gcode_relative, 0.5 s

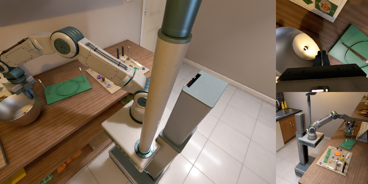R 579 402 98, -2 5 -100, 45 -89 -5, 5. Base. Camera -166 336 678, 43 -52 -74, -72 -69 6

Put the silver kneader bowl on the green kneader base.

G91 G1 X-22.8 Y-77.8 Z2.5 A1.2 B0.8 C0.6 S0.0
